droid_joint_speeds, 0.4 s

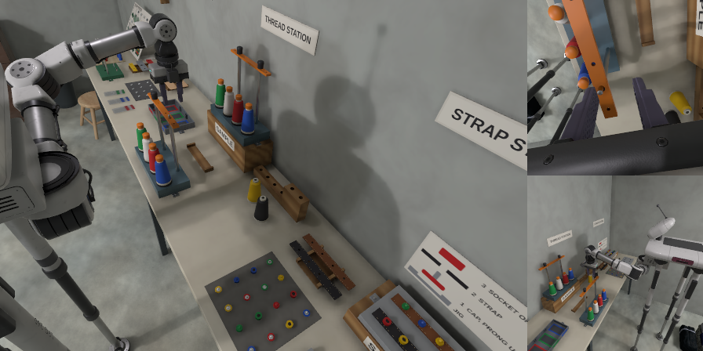R joints -92 112 76 90 67 103 -93, 612 341 336, 0 -1 -100, 100 0 0, 40. Torso joints 662. Base. Camera 345 -571 830, 45 60 -67, 84 -54 8

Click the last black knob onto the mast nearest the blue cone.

[0.14, 0.02, -0.08, 0.46, -0.16, -0.16, -0.62, 0.63, -0.001, 0.000, 0.000, 0.000]
